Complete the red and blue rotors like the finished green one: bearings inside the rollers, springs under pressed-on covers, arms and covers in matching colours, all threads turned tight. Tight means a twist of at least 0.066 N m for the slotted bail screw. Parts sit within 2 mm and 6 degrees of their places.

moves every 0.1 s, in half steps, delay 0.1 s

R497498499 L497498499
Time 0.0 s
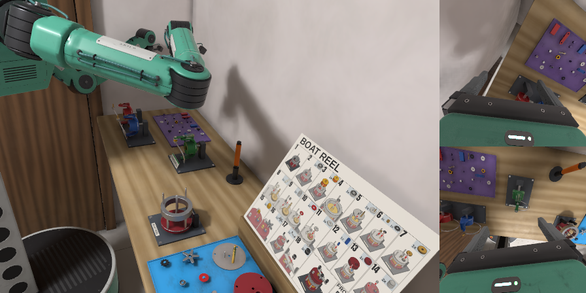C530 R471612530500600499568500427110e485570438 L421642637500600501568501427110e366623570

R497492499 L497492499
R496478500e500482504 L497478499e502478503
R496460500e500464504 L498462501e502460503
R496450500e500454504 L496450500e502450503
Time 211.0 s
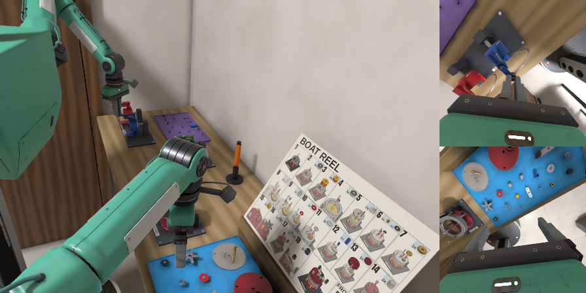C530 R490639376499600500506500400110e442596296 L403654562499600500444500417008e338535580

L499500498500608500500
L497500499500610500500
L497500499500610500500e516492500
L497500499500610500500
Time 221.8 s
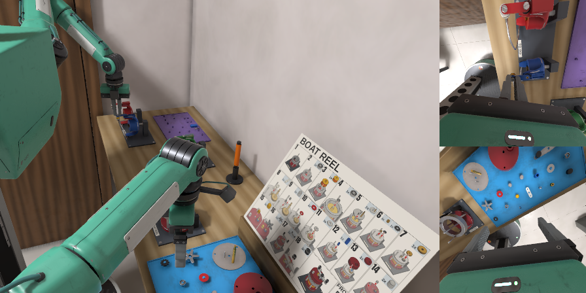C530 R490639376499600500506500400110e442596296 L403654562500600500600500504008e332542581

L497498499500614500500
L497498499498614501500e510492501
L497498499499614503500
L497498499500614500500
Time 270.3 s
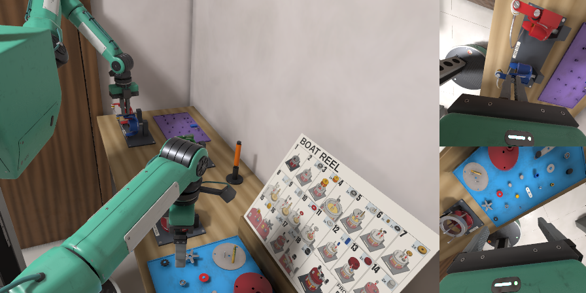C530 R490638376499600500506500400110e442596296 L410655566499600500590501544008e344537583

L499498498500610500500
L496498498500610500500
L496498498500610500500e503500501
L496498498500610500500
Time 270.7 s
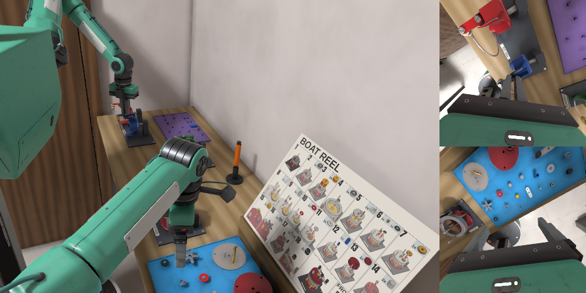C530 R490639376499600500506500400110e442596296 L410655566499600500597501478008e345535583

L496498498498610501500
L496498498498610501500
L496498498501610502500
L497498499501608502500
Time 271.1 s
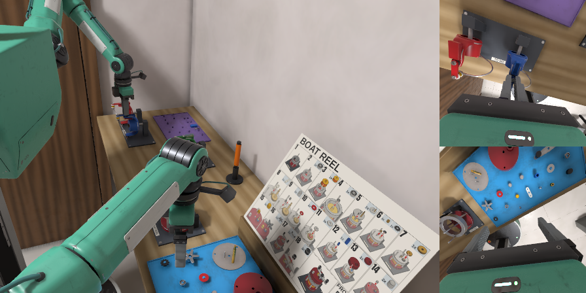C530 R490639376499600500506500400110e442596296 L411655566500600500544500410008e346534583

L496498500501610502500e507500500
L496498500500608500500
L496498500500608500500
L496498500500608500500
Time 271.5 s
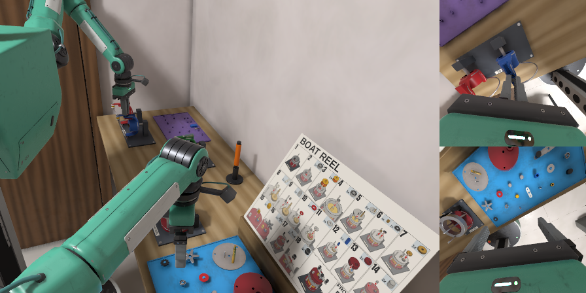C530 R490639376499600500506500400110e442596296 L411655566500600500468500405008e347533583

L496498500501608502500
L496498500501608502500
L497498502500610500500e504500500
L497498502500608500500
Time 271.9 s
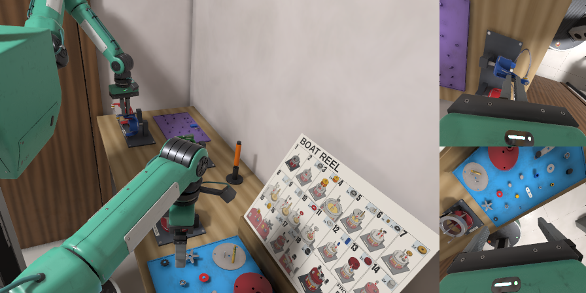C530 R490639376499600500506500400110e442596296 L410655566499600500410499456008e349532582

L497498502502610499500
L497498502502610499500
L498498501500610500500
L498498501500608500500
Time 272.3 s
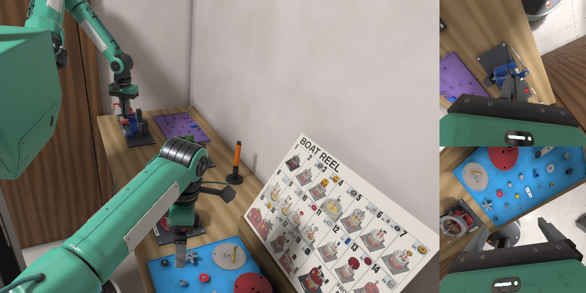C530 R490639376499600500506500400110e442596296 L410655566500600500405500532008e350531582

L498498501502608499500
L497498499502610499500
L497498499500610500500e504500502
L497498499500610500500
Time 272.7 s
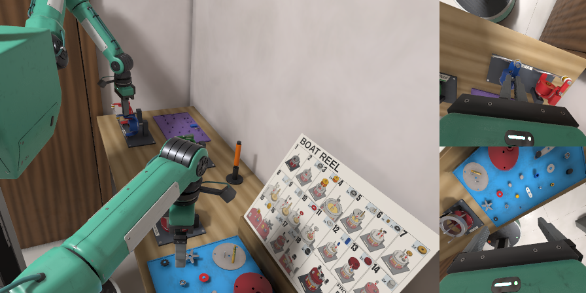C530 R490639376499600500506500400110e442596296 L410655566500600500454500589008e351529582

L498498501500602500500
L497498499501566502500
hold
hold
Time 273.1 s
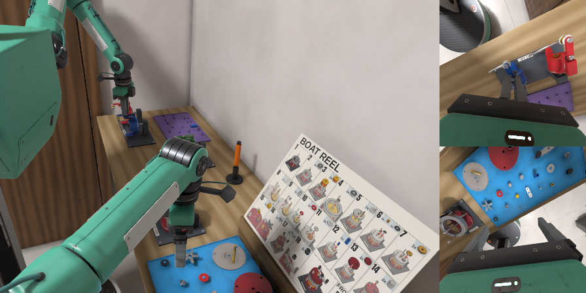C530 R490639376499600500506500400110e442596296 L410655566499600500519500598008e352529582

hold
L499498498499454498510
L499498498499408498507
L497498499502384499500
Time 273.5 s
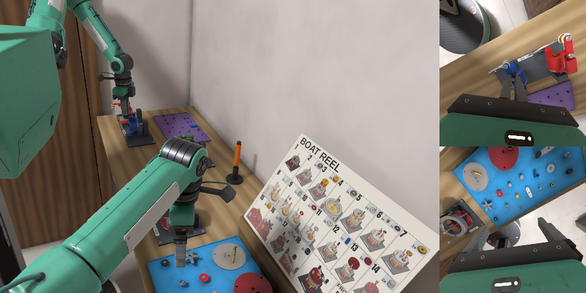C530 R490639376499600500506500400110e442596296 L410655566499600500511500599018e352529582

L497498499502384499500e490512503
L497498499500384500500
L497498499500384500500
L499498498500384500500
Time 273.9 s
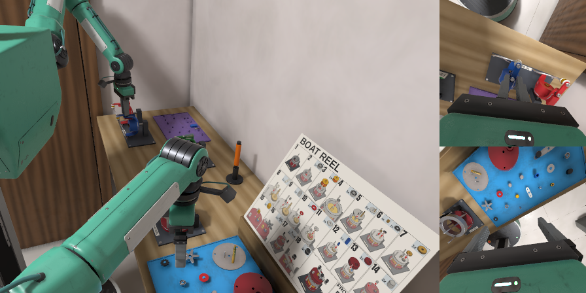C530 R490639376499600500506500400110e442596296 L410655566500600500434500575015e350530582

L499496498500392500496
L502484499500428500500
L509472504500464500500
L536470514500468500500
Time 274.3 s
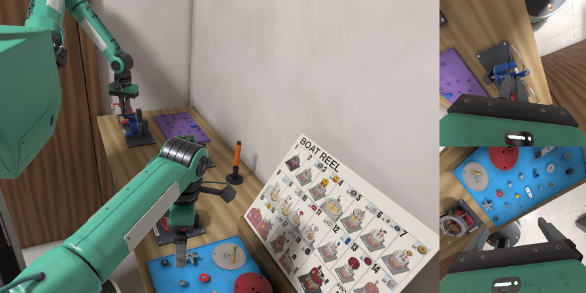C530 R490639376499600500506500400110e442596296 L410654566499600500401499513011e349530582

L563476528500452500500
L581488536500440500500
L584496537500438500500
L574508531500444500500
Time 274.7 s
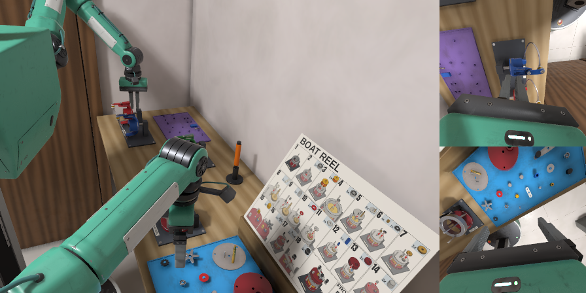C530 R490639375499600500506500400110e442596296 L422649571499600500402499481011e352535584

L561516525502452499500
L564530527502446499500
L574538531501438497500
L581546536499432498500
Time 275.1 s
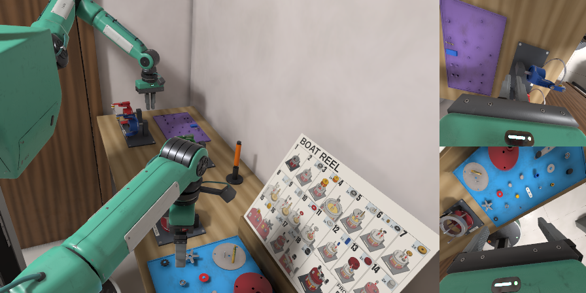C530 R490638376499600500506500400110e442596296 L437652577499600500417499445011e359548591

L584546537500430500500
L583546535500430500500
L583544535502430499500
L584544537502430499500
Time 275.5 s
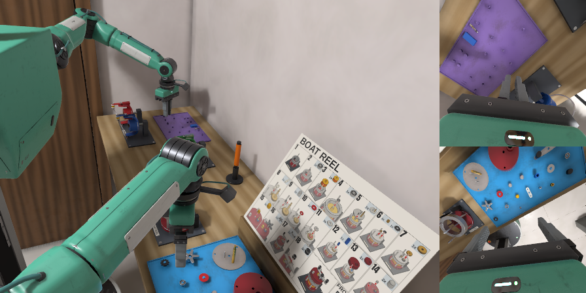C530 R490639376499600499506500400110e442596296 L455662585499600499453499412011e369573595

L584544537502432499500
L585546534503430501500e573608474
L579542533504434500500
L566532526504446500500
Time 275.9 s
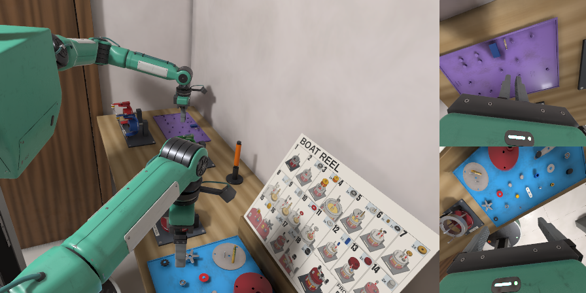C530 R490639376499600499506500400110e442596296 L472673593499600499502499400011e381598592

L546522519502462499500
L525510511502480499500
hold
hold
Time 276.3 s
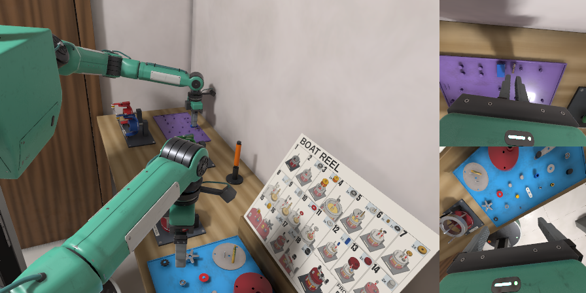C530 R490639376499600499506500400110e442596296 L483678597499600499532500405011e392608587

hold
L499510498502498499500
L499520498
L499524498
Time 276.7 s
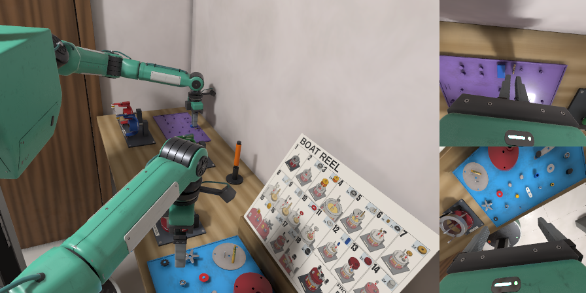C530 R490638376499600500506500400110e442596296 L483679597499600501532501405011e392608587

L499518498
L497510499
hold
hold
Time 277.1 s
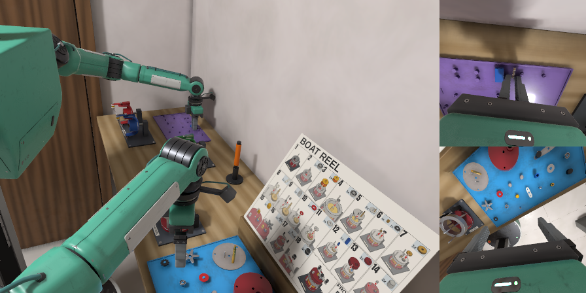C530 R490639376499600500506500400110e442596296 L483684597499600501533501405011e393610586

L499496498500500500497
hold
hold
L499496498500500500497
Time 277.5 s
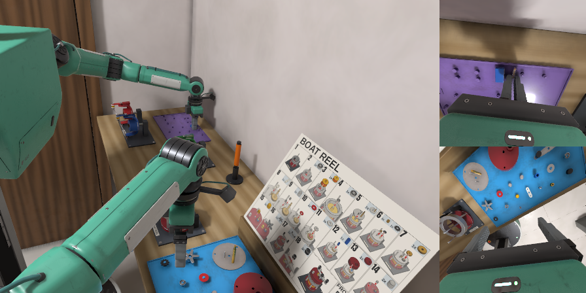C530 R490638376499600500506500400110e442596296 L483683597499600501533501405006e393610586

hold
hold
L497498499500500500506
hold
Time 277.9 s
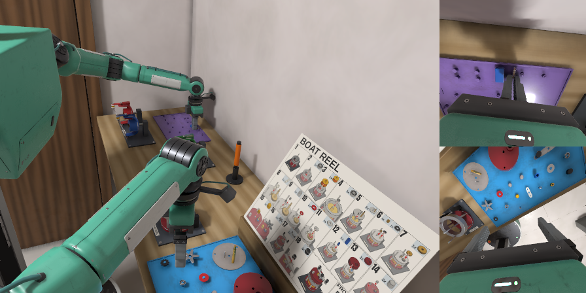C530 R490639376499600500506500400110e442596296 L484683597499600500533501405005e393610586

hold
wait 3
L488498495
L478496490
L471496489500500500506
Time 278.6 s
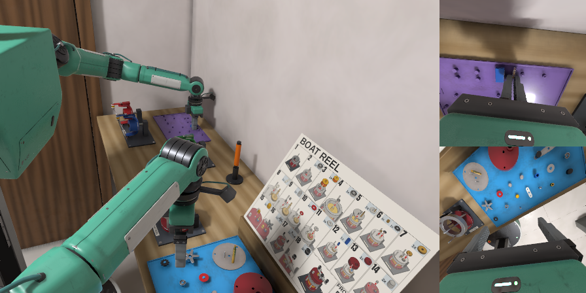C530 R490639376499600500506500400110e442596296 L483684597499600500533501405006e392610586

L473496490
L483498494
L494498497499498498510
L499498498500500500505
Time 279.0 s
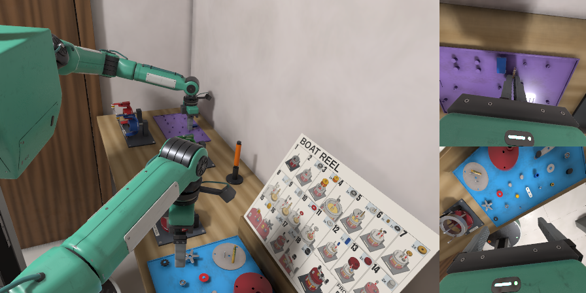C530 R490638376499600500506500400110e442596296 L478683596499600500533501405006e388608588

L499496498500500500500
hold
hold
hold
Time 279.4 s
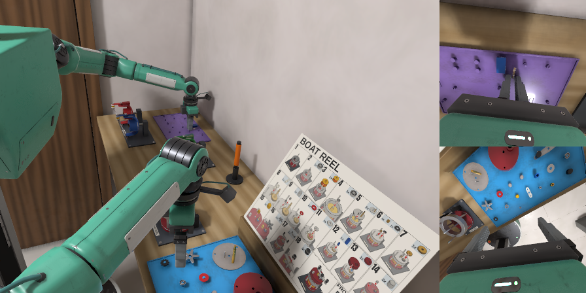C530 R490639376499600500506500400110e442596296 L478683596500600500533500406011e387608588

L508498502
L517500506
L525500506
L523498507
L514496504
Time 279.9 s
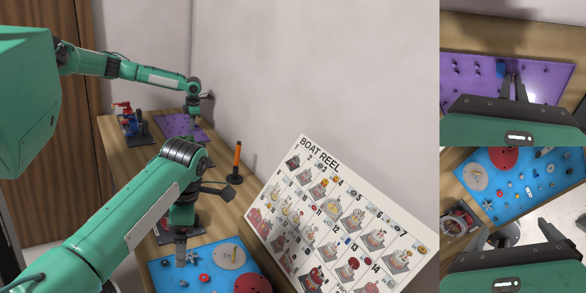C530 R490639376499600499506500400110e442596296 L481684597499600500533500406011e391610587

L503498501
L497498499502500499500
L497496499502500499497
hold
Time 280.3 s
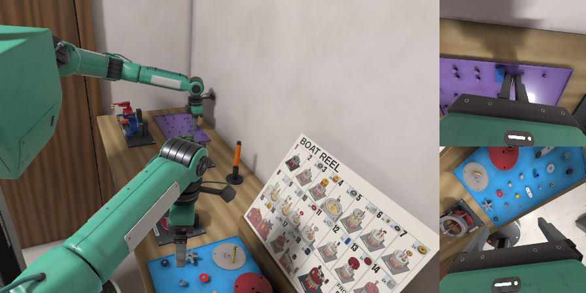C530 R490638376499600500506500400110e442596296 L483684597500600500533500406011e392611586

L499498498500500500497
L499498498
hold
L497496499500500500506
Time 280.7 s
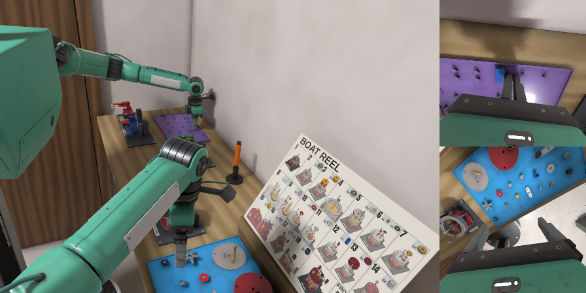C530 R490639376499600500506500400110e442596296 L483684597500600500533501406005e392611586

hold
hold
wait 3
L499484498
L497468499
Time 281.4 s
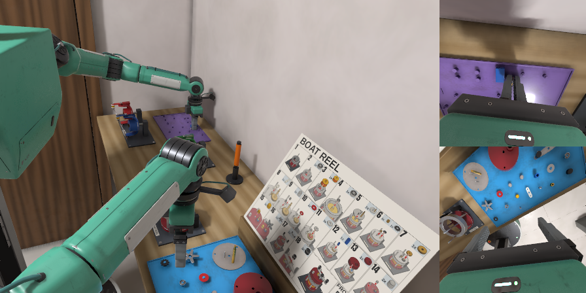C530 R490639376499600500506500400110e442596296 L483684598500600500533501406006e392611586

L494458497
L484460493
L462462483500498500500
L438458474
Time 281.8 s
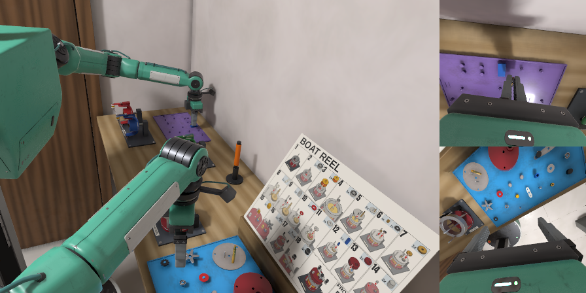C530 R490639376499600500506500400110e442596296 L482677597500600501533501406006e390607588

L413452463500496500500
L399444455
L392440450498496501500
L392440450498496501500
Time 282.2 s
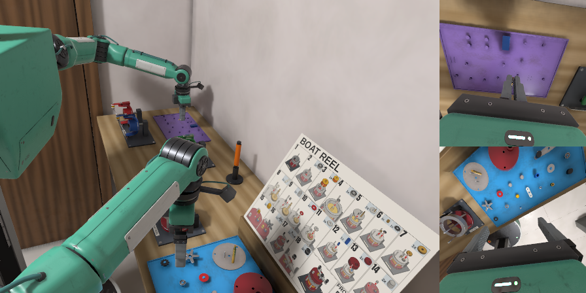C530 R490638376499600499506500400110e442596296 L466668591500600501535501406006e376590594

L393442451498496501500e448338494
L391444452499496498500e446344478
L391444452501496495500e444348463
L391448452503496489500e440356452
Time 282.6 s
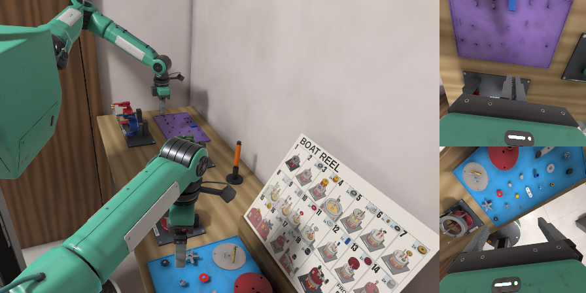C530 R490639376499600500506500400110e442596296 L445656581500600501538501407006e363556593

L395470455506496483500e444382447
L404496459507496480500e449416453
L431514469504498484500
L461518481504500491500
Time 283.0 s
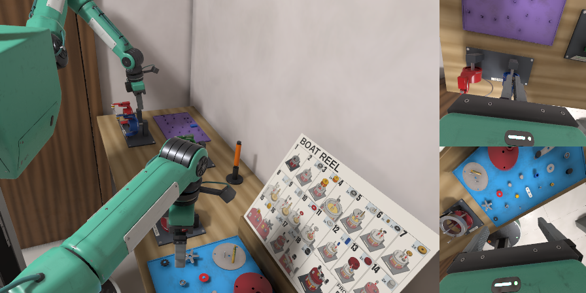C530 R490639375499600500506500400110e442596296 L423650572511599506540501409006e351531582

L483514494
L494506497
hold
hold
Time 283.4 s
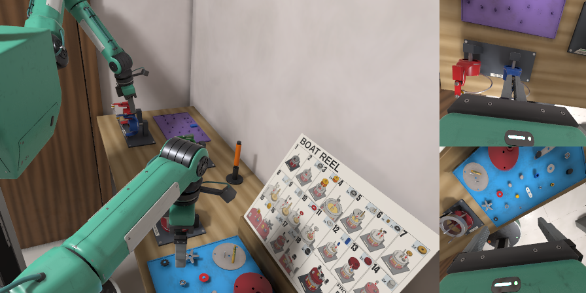C530 R490639376499600500506500400110e442596296 L418653569515599507540500409006e350529581

L497504499
L497508502
L497510502
L496506500
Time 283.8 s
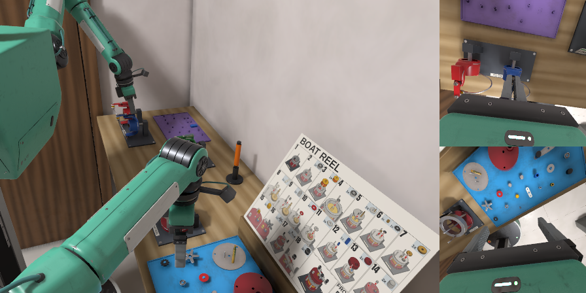C530 R490639376499600500506500400110e442596296 L418654569515599507540500409006e350530582

L494502497
L493498495500500500506
L494498497
hold
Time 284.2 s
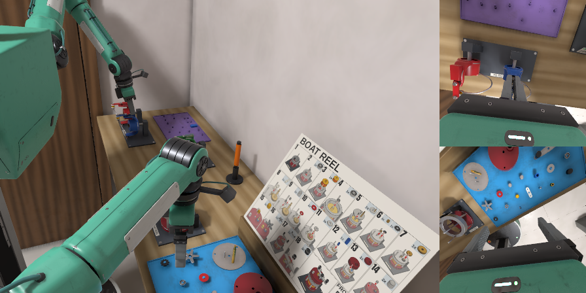C530 R490639376499600500506500400110e442596296 L417655569515599507541500409006e350530582

hold
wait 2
L496498498500500500510
L496498498500500500505
hold
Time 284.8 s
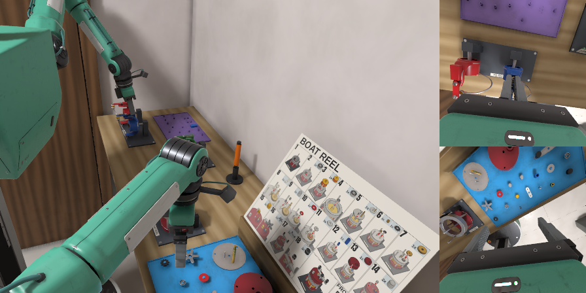C530 R490639376499600500506500400110e442596296 L417655569516599507541500409016e350530582

hold
hold
hold
L500484500
L506468503498500501513
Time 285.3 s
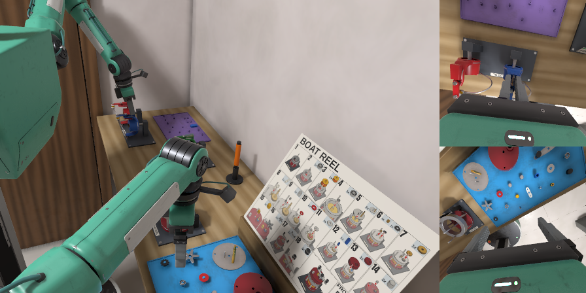C530 R490639376499600500506500400110e442596296 L417655569515599507541500409011e350530582

L529466518497500506500
L555480531495498515500
L581506543492498521500
L595530551490500522500
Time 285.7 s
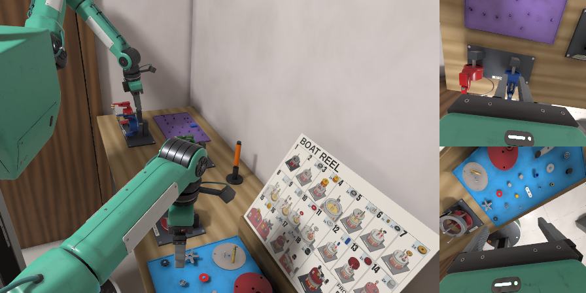C530 R490638375499600500506500400110e442596296 L425650573508600505541501409024e352530582

L602546556492500514500
L602550556
L599550555
L599550555
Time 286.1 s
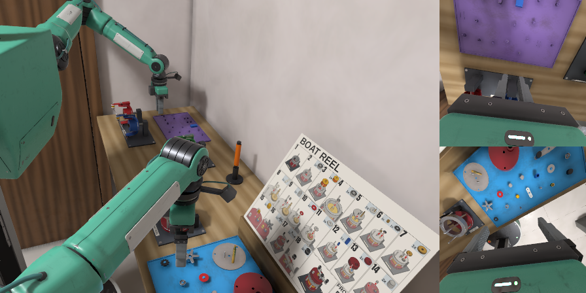C530 R490639376499600499506499400110e442596296 L446659585499600499541500409024e364556593

L602552556
L603554558503498498500e567674484
L600552557e585648471
L595546551e595612465
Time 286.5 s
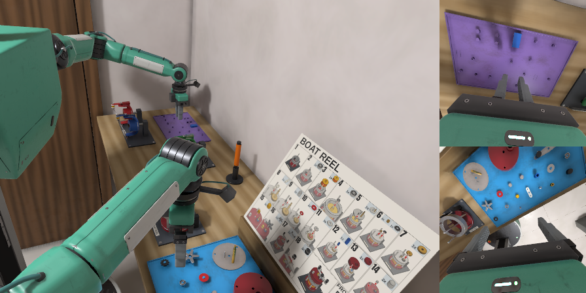C530 R490638376499600499506500400110e442596296 L468671597499600499542499409024e375591594

L574536540e582578466
L553522527e564546474
L526510517e538524485
L510500508503500498500
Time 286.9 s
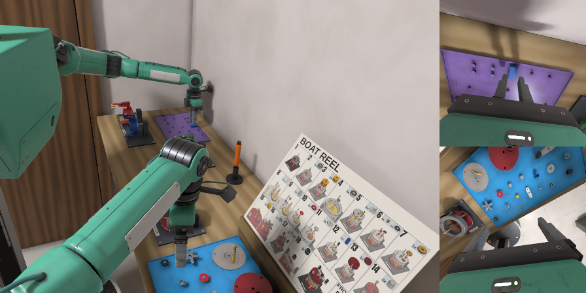C530 R490639376499600499506500400110e442596296 L482678604499600499542500409024e390608587

hold
hold
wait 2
L499508498
L499520498
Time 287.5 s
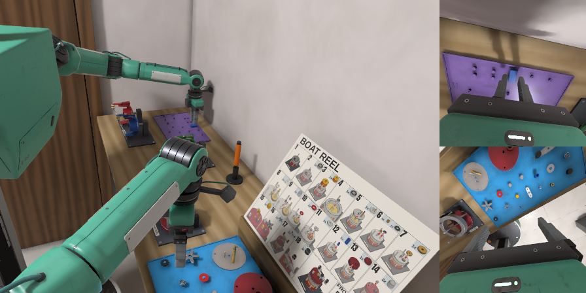C530 R490639376499600500506500400110e442596296 L483678605500600500542500409024e392609587

L496524498
L497516499
L499508498
hold
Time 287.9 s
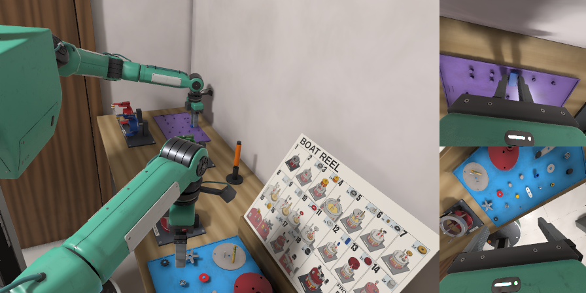C530 R490639376499600500506500400110e442596296 L483683605500600500542500409024e392611586

L498498497
L498496497500500500476
hold
L497498499
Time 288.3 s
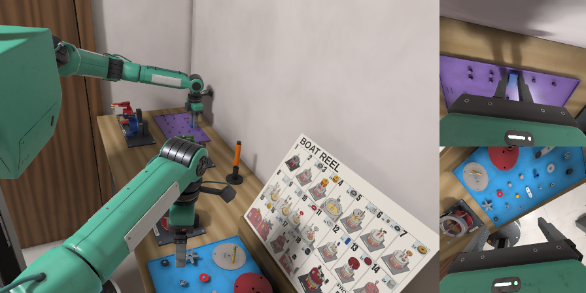C530 R490639376499600500506500400110e442596296 L483683605500600500542500409018e393611586

hold
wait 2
L499482498
L498466497
L493458495
